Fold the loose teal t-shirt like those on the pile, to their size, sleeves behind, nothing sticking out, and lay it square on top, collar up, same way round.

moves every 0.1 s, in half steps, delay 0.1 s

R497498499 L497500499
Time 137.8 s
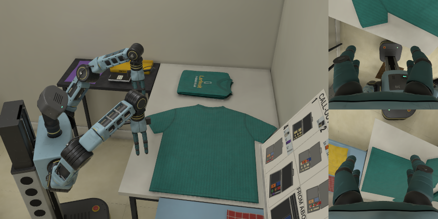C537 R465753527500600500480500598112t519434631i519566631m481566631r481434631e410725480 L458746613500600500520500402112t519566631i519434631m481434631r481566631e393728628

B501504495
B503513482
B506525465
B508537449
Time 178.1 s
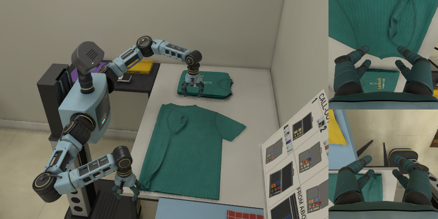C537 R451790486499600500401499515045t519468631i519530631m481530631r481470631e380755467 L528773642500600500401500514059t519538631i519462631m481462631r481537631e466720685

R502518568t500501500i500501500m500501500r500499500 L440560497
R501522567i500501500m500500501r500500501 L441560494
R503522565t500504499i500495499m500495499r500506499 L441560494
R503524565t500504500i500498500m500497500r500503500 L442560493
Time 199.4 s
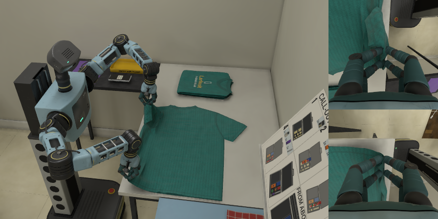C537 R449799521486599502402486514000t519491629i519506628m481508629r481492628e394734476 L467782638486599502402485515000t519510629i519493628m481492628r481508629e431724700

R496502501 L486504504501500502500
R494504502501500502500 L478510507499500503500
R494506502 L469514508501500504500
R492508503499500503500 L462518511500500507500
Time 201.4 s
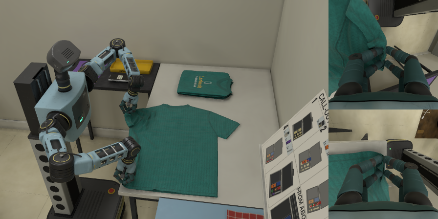C537 R442808522476597504404476514000t519491629i519506628m481508629r481492628e394737476 L434804646467594505407467514000t519510629i519493628m481492628r481509629e422736711

R488508501499500503500 L462524508502500506500
R488506501 L470518505
R491504501501500502500 L476514504501500504500
R493502500501500502500
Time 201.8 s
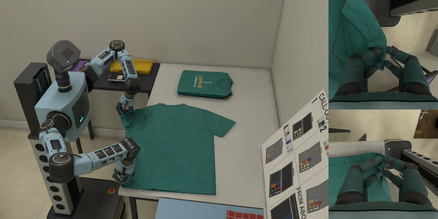C537 R440809522475597503404475514000t519491629i519506628m481508629r481492628e394738476 L429807647464593505408464514000t519510629i519493628m481492628r481509629e420739713

hold
hold
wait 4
R500498500 L498494501
R500496500 L498488501
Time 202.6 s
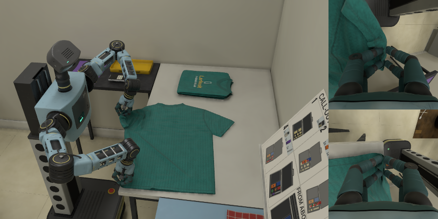C537 R440809522474597504404474514000t519491629i519506628m481508629r481492628e394738476 L427808647463593506408463514000t519510629i519494628m481492628r481509629e420740713

R500492500499500498500 L500478500501500497500
R500490500 L503472501
R500488500499500496500 L506466501499498496500
R503486501 L510462501499498496500
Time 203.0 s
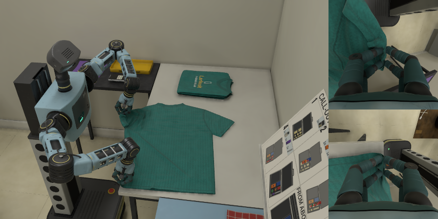C537 R440809522475597504404474514000t519491629i519506628m481508629r481492628e394738476 L428806647464593506408463514000t519510629i519493628m481492628r481509629e419739714

R506484501499498496500 L514456500498498494500
R510484501499498496500 L521452498500498493500
R513484498499498496500 L529450497500498493500
R516486499498498494500 L538450496500498493500
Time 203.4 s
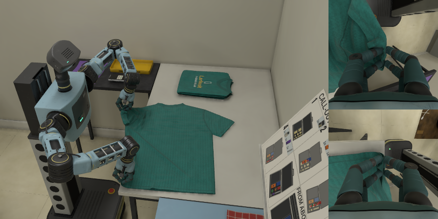C537 R441807522477597503404476513000t519491629i519506628m481508629r481492628e393737476 L430799647467594505407466513000t518510629i519493628m481492628r481509629e418738714

R518486498498498494500 L548452497500498493500
R519488499500498493500 L553456496499498491500
R519488499 L557462496499498491500
R521490498500498493500 L560466496499500491500e518474483
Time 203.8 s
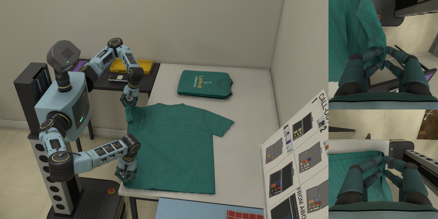C537 R445804521480598503403480512000t519491629i519506628m481508629r481492628e394737476 L439791647471596504405471512000t518510629i519493628m481492628r481509629e419735713

R521492498 L562472495499500491500
R521496498498498494500 L563478497499498491500
R521496498498498494500 L564484496499498491500
R521498498498500494500 L565488497499498491500
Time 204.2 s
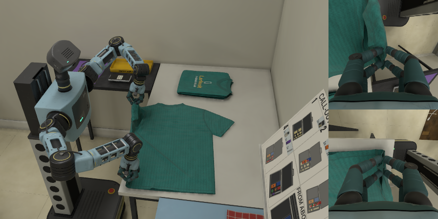C537 R448803521483599502402483511000t519491629i519506628m481508629r481492628e395736477 L449787646475597503404475511000t518510629i519493628m481492628r481509629e422732710

R523498499500500493500 L567490496501498490500
R522498500500498493500 L566494495501498490500
R523500499500498493500 L566498495501498490500
R522500497498498494500 L566504495499498491500e524488475
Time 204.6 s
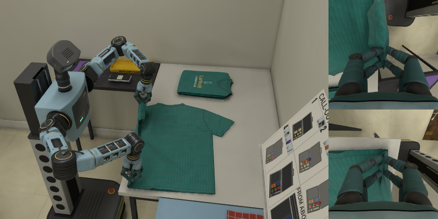C537 R452803521486599502402486511000t519491629i519506628m481508629r481492628e397736477 L460785645480598503403479510000t518510629i519493628m481492628r481509629e426730707

R521502498498498494500 L567510496499498491500
R521502498498498494500e513494508 L567514496498498489500
R521504498500498493500 L564516496498498489500
R521506498 L563520497498500489500
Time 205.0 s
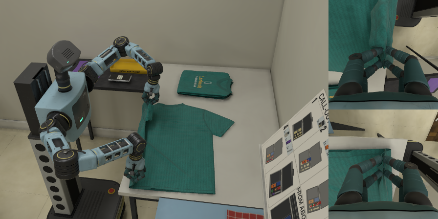C537 R455803521489599501401489510000t519491629i519506628m481508629r481492628e398736478 L470786645483599502402483510000t518510629i519493628m481492628r481509629e430729702

R521508498500498493500 L560524496501500490500
R519508499 L560530496501498490500
R519510499498498494500 L557536496501498490500
R519510499498498494500 L553540496498498489500
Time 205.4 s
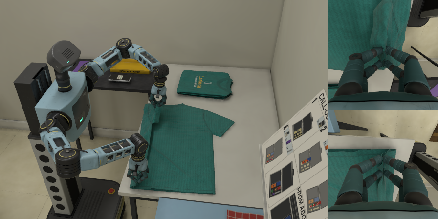C537 R460805520492600501401492509000t519491629i519506628m481508628r481492628e400735479 L481791644488599502401488509000t518510629i519493628m481492629r481508629e434729699

R516512499500498493500 L548546497498498489500
R516514499500500493500 L544550497498498489500
R513516498500500493500 L538552499499498491500
R512516499498500494500 L531550499499498491500
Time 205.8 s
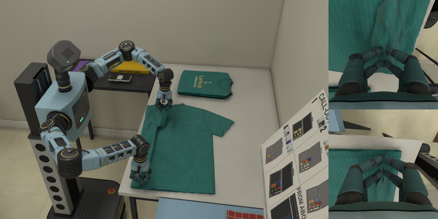C537 R463807520496600501400496508000t519491629i519506628m481508628r481492628e401736480 L490798643493600501401493508000t518510629i519493628m481492629r481508629e438732695

R507516500498498494500 L522548500499500491500e513512487
R504514499 L513544498499500491500
R502512499499498496500 L509540499
R500510500 L504534499498498494500
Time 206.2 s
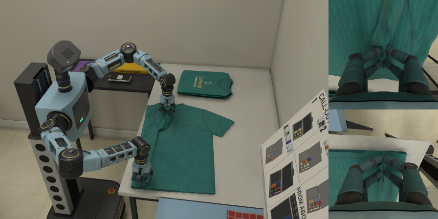C537 R464810520499600500400499508000t519491629i519506628m481508628r481491628e402737480 L494806643497600500400497508000t518510628i519493628m481492629r481508629e440734693

R500508500 L503528501499498496500
R498506501501500497500 L500522500
R498504501 L498514501
L498506501
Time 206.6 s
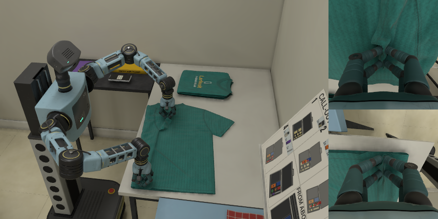C537 R465811520500600500400500507000t519491629i519506628m481508628r481491628e402737480 L494811643499600500400499507000t518510628i519493628m481492629r481508629e440736693

hold
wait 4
R502498499 L500500500
R507498500 L504500499499500498500
R513500498 L509500499
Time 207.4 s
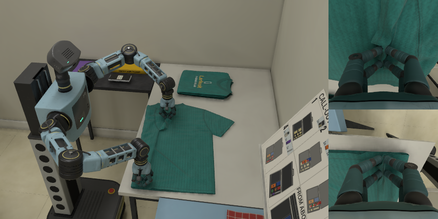C537 R465811520500600500400500507000t519491629i519506628m481508628r481491628e402738480 L494812643500600500400500507000t518510628i519493628m481492629r481508629e440736693

R517500501 L512500499
R519500499 L514500500
R521500498 L514500500
R521500498 L514500500
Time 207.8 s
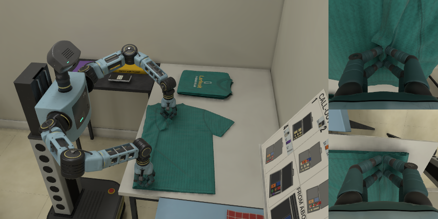C537 R467812520500600500400500507000t519491629i519506628m481508628r481491628e404738481 L496812643500600500400500507000t518510628i519493628m481492629r481508629e441736692

R521500498 L513498498
R517498501 L512498499
R514498500 L509498499
hold
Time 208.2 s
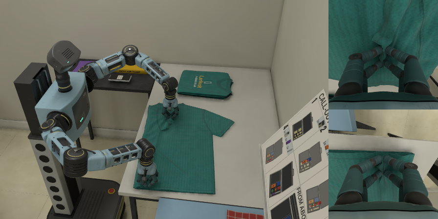C537 R471812520500600500400500507000t519491629i519506628m481508628r481491628e406738483 L499812643500600500400500507000t518510628i519493628m481492629r481508629e442737691

hold
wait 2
R497500499498500501500
hold
hold
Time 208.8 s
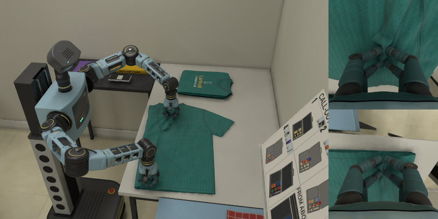C537 R472812520500600500400500507000t519491629i519506628m481508628r481491628e407738483 L500812642500600500400500507000t518510628i519493628m481492629r481508629e442737690

hold
hold
R500498500
hold
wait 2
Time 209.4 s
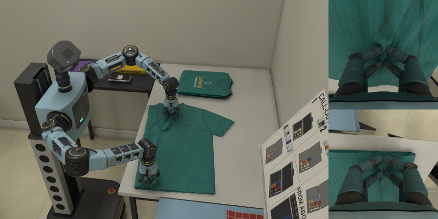C537 R472812519500600499400500507000t519491629i519506628m481508628r481491628e407738484 L500812642500600500400500507000t518510628i519493628m481492629r481508629e442737690

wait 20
L501500502
R502498499t500518490i500474483m500472482r500528482 L504500499t500482491i500527483m500528482r500471481
R504498499t500515492i500478487m500477486r500524486 L507500500t500486494i500520489m500522488r500477487
R506500501t500513494i500480489m500479488r500521488 L507498500t500488495i500518491m500519490r500480489
R506500501t500509496i500486493m500485492r500516492 L506498501t500492497i500512494m500513493r500486493
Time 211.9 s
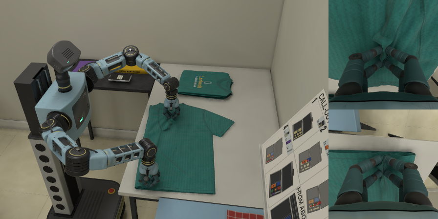C537 R473812519500600499400500507000t519491629i519506628m481508629r481491629e407738484 L501812642500600500400500507001t518510629i519493628m481492629r481508629e443737690

R506500501t500499500i500499500m500498499r500502499 L506498501t500502500i500499499m500500499r500499499
R504498499t500493502i500509503m500508502r500493502 L504500499t500508502i500490502m500491502r500509502
R504498499t500490502i500513503m500512502r500489502 L506500498t500510502i500487502m500488502r500512502
R504498499t500491502i500513503m500512503r500489503 L506500498t500510502i500487503m500487502r500513502
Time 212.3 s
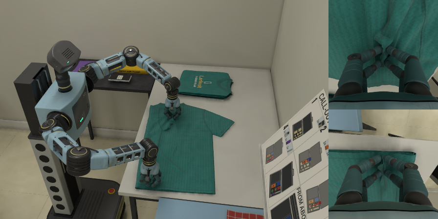C537 R474812519500600499400500507007t519487630i519510629m481511629r481489629e408738484 L502812642500600500400500507010t518514630i519488629m481488629r481512630e443737689

R504498499t500493501i500509501m500509501r500492501 L506498498502502499500
R504498499t500497500m500504500 L506498501t500505500i500494500m500494500r500506500
R504498499t500496500i500504500m500504500r500496500 L506498501t500505500i500494500m500494500r500506500
R506498501r500497500 L506500501r500504500
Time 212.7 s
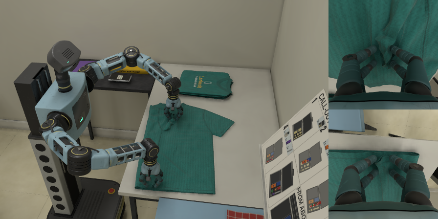C537 R475812519500600499400500507026t519479631i519521631m481521631r481479631e409738485 L503812642500600500400500507029t518523631i519478631m481477631r481523631e444737688

R506498501t500496500i500504500m500504500r500496500 L507500500t500505500i500492500m500495500r500505500
R506498501 L507500500
R504498499t500496500i500505500m500504500r500495500 L507498500t500505500i500494500m500495500r500505500
R504498499m500503500 L506498498r500504500
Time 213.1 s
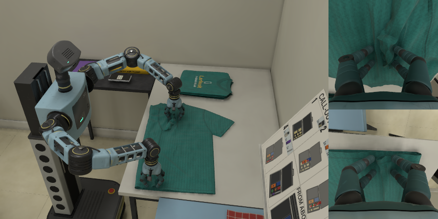C537 R476811519499600499400500507034t519475631i519525631m481525631r481475631e410738485 L504812642500600500400500507041t518528631i519471631m481472631r481528631e444738687

R504498499t500496500i500505500m500505500r500495500 L504498499t500505500i500496500m500495500r500506500
R504500499i500503500 L504498499m500496500r500504500
R504498499 L506498501
R503492501m500501500 L504490499
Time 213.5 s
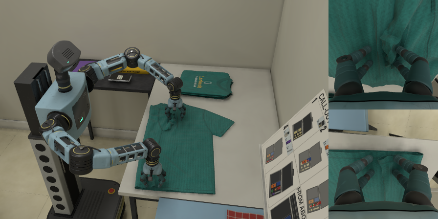C537 R477812519499600499400500507043t519470631i519529631m481529631r481471631e410738486 L506812642500600500400500508050t518533631i519467631m481467631r481533631e445738686

R501482502e503488505 L502482499
R500468500 L502466499
R498458501 L500456500
R498452501 L502448499
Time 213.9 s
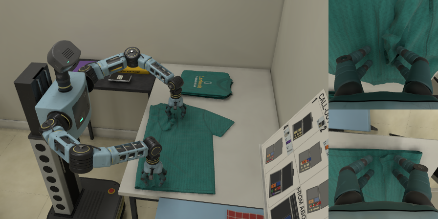C537 R478809519500600499400500507043t519470631i519530631m481530631r481470631e411737486 L506810642500600500400500508051t518534631i519466631m481467631r481533631e445737685

R497450502 L503446498
R497448502 L508446494
R494448502 L513448494
R492448503 L516450492
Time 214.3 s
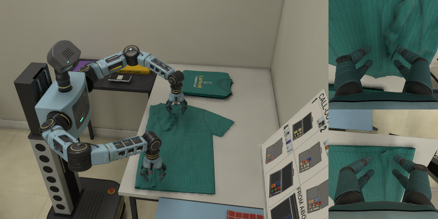C537 R478801519500600499400500507043t519470631i519530631m481530631r481470631e410734486 L508800641500600500400500507051t518534631i519466631m481466631r481533631e445734685

R492450503 L519452489
R493456504 L519458489
R492466503 L516466492
hold
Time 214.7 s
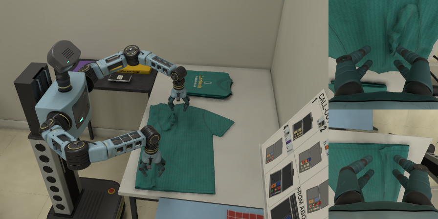C537 R477793520500600499400500507043t519470631i519530631m481530631r481470631e408732486 L511793640500600500400500508051t518534631i519466631m481466631r481533631e446732682

R496490501 L503488498
hold
R498498501
hold
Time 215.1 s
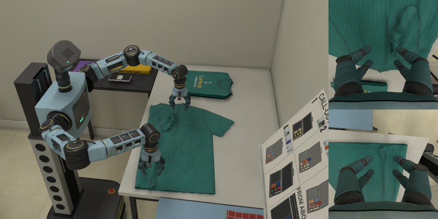C537 R476791520500600499400500507043t519470631i519530631m481530631r481470631e408731486 L512791639500600500400500508051t518534631i519466631m481466631r481533631e446732680

hold
B502500500
B508500500
B517500500
B527500500
B536501500
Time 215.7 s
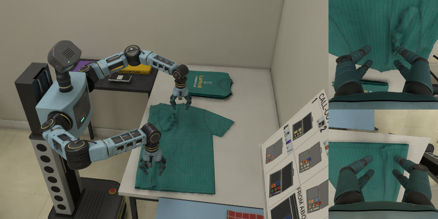C537 R479791520500600499400500507043t519470631i519530631m481530631r481470631e411731485 L514791639501600500400501508051t518534631i519466631m481466631r481533631e450732679

B543501500
B548501501
B552500501
L496498501 B555500500
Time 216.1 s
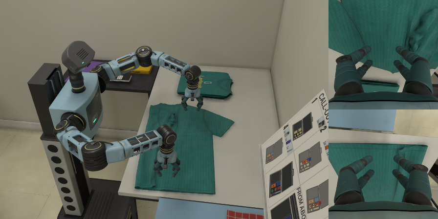C537 R493792518500600499400500507043t519470631i519530631m481530631r481470631e428731483 L529791637500600500400500508051t518534631i519466631m481466631r481533631e466732677

B556500500
B555501500
B553501501
B549501500
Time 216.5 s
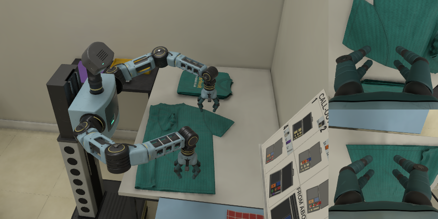C537 R519792514499600500400500507043t519470631i519530631m481530631r481470631e450731480 L554791633500600501400500507051t518534631i519466631m481466631r481533631e488732674

B543500500
B536500500
B528500501
B519501500
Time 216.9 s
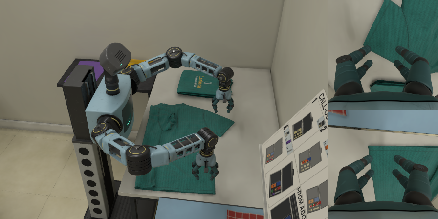C537 R535792512499600499400499507043t519470631i519530631m481530631r481470631e468731477 L570791631500600500400500507051t518534631i519466631m481466631r481533631e506732672

B509500500
hold
hold
hold
